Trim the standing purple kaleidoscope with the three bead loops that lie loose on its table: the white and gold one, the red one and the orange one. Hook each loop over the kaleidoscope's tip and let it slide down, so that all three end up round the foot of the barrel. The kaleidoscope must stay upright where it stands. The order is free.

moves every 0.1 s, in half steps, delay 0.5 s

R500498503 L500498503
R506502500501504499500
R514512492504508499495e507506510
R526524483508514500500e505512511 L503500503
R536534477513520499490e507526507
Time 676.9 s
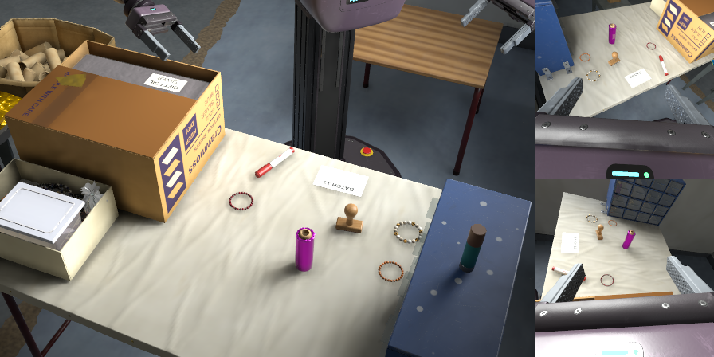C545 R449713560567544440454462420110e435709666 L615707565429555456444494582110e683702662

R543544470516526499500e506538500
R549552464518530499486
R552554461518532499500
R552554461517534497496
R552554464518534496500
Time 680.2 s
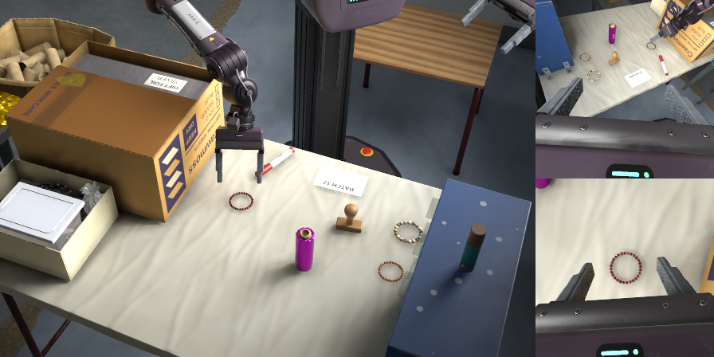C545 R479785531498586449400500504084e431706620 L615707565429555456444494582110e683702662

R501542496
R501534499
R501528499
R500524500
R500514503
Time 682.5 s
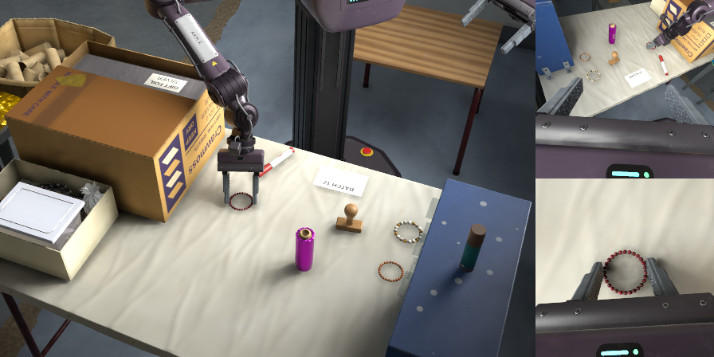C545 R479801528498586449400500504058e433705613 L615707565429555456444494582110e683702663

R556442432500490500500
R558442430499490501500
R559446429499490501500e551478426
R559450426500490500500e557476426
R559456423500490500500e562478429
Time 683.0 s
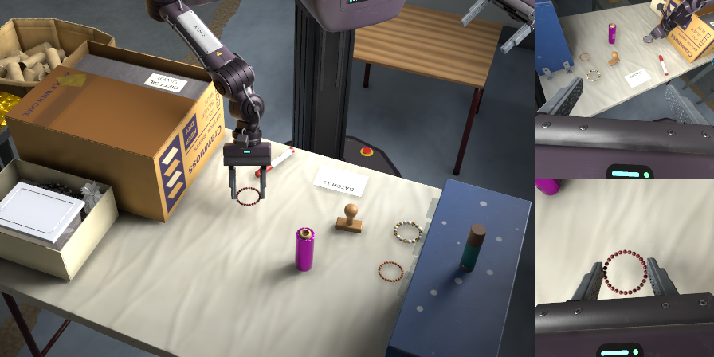C545 R485788520501586449400500499058e435705607 L615707565429555456444494582110e683702663

R561464425499492501500e566480436
R558476430497492500500e568482440
R551486437499492499500
R538494455500494500500
R525498471499496501500
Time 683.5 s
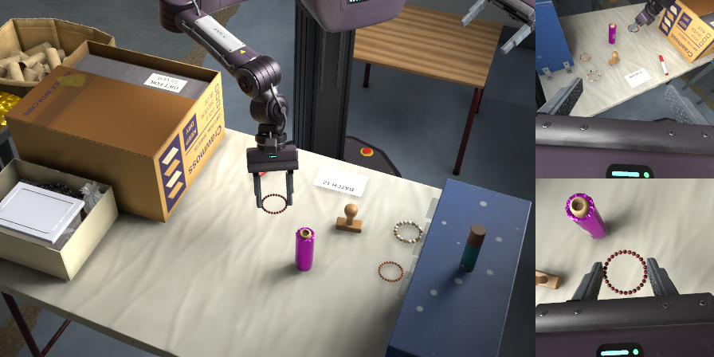C545 R501774500505586450401500489058e447700588 L615707565429555456444494582110e683702663

R512498486
R503498497499500499500
hold
hold
hold
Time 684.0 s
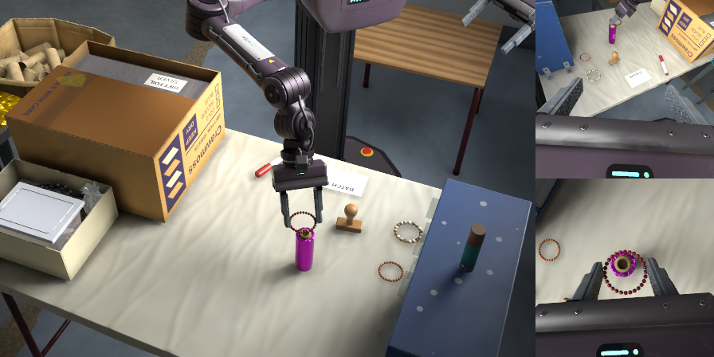C545 R516769482509586450402500482058e463696574 L615707565429555456444493582110e683702663

R500498503
R499504504
R496516504
R494530503
R496536501
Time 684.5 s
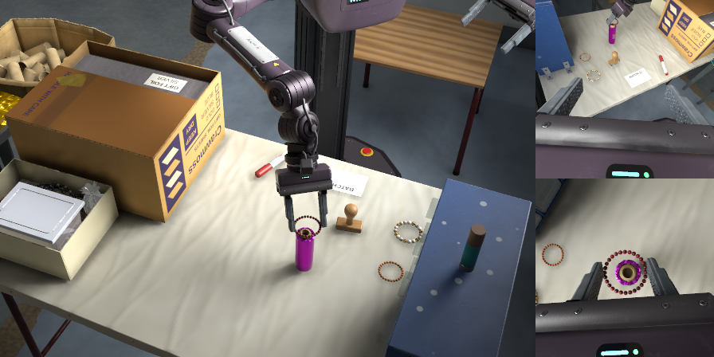C545 R517769479509586450402500481058e465696573 L615707565429555456444494582110e683702663

R500540503
R500542503
R500540503
R500532503
R500522503500500500527
hold
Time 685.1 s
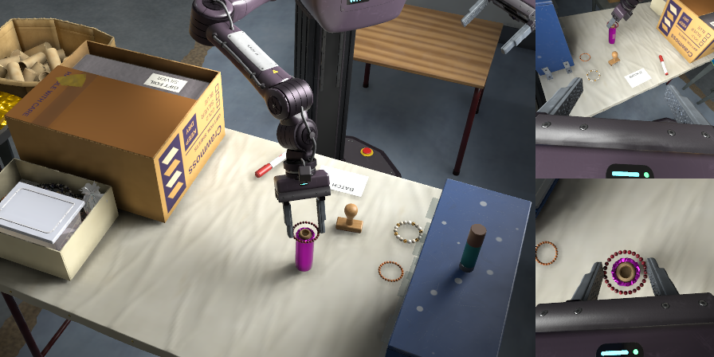C545 R516775480509586450402500481058e465698573 L615707565429555456444494582110e683702663

hold
hold
hold
hold
hold
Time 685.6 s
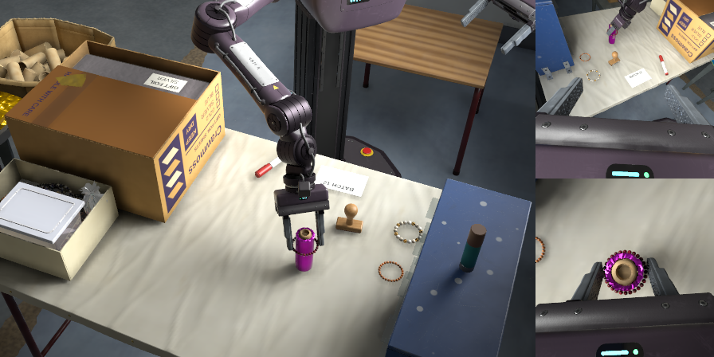C545 R516785480509586450402500481058e466702572 L615707565429555456444494582110e683702663

hold
R506490492500494500500
R512480480500488500497
R523470469499482499500
R539468463499476499500
R564478471499470499500
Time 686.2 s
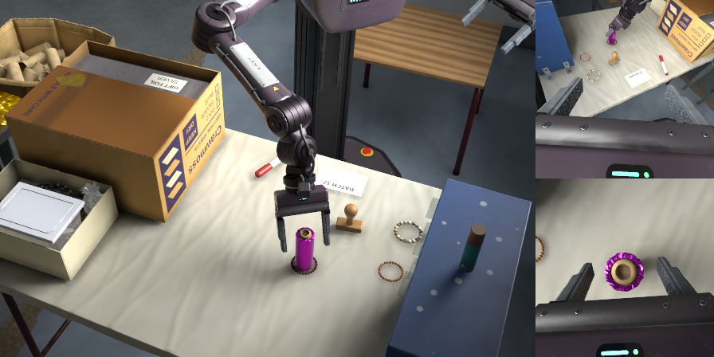C545 R516785480509586450402500481085e466702572 L615707565429555456444494582110e683702663

R585494487497464500500
R593510502499464501500
R595518512500464500500
R596520516499464499500e560506481
R593520516497466497500e561506486
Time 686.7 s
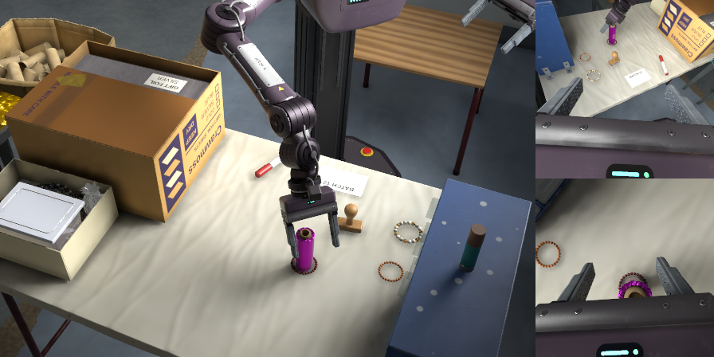C545 R523779472518586452406500466082e472701569 L615707565429555456444494582110e683702663

R585516516499468499500e562514487
R572514517499472499500
R554510512499480499500
R534508509500486500500
R515502507
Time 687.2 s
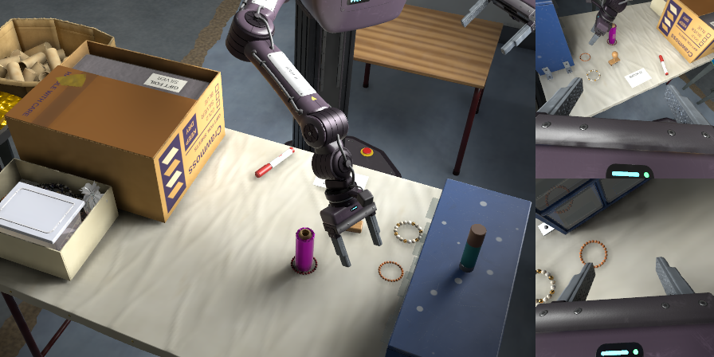C545 R549783473534585460423500436082e486702563 L615707565429555456444494582110e683702663

hold
hold
hold
R499498501
hold
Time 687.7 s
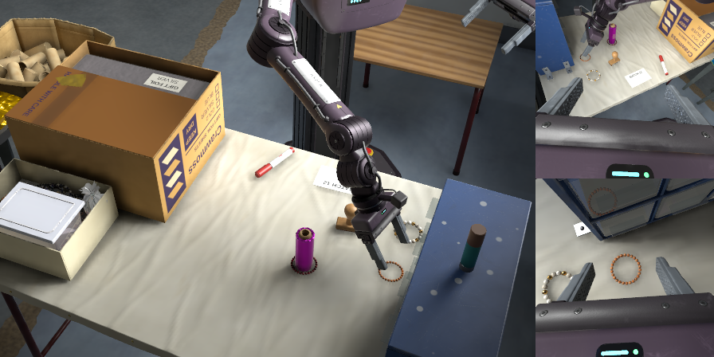C545 R565787476542585468438500421082e498705561 L616707565429555456444493582110e683702663

R499506501
R500516500
R503528500
R504540499
R503540497
R501534499
